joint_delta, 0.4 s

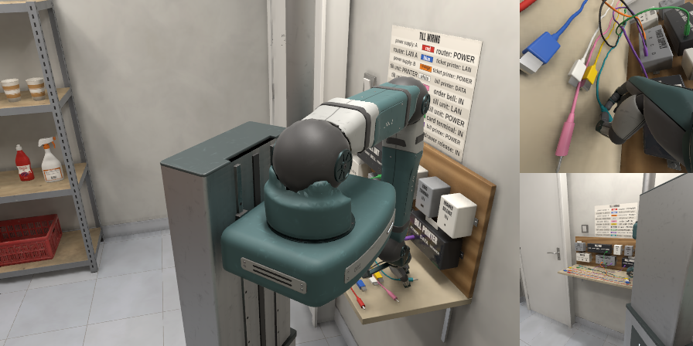R joints -86 82 102 -49 -40, 105 488 879, 41 21 -89, -46 89 0, 0, tips 18 35 106, 19 56 108, 6 43 69. Torso joints 936. Base. Camera 341 -522 1664, -53 74 -41, 82 57 -3

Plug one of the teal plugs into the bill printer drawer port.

R500468527515495500t501516491i503485491m500501495
